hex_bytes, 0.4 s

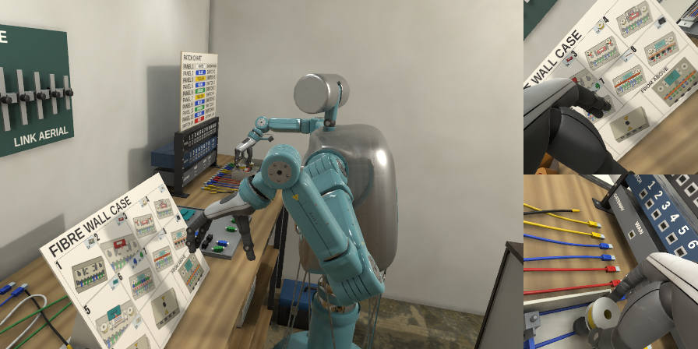R -53 508 1725, -1 100 0, -87 0 -49, 21, tips 14 22 124, 14 72 125, 6 45 62. L -49 375 665, 0 100 0, 98 0 -22, 96, tips 15 12 123, 21 -106 124, 4 -106 125. Base. Camera 574, 2 30 95, 100 -8 0

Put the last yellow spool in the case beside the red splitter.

80080A85D800800800F0B800800800800800800800800800800800800800800800000800800800800800800800800800800800800
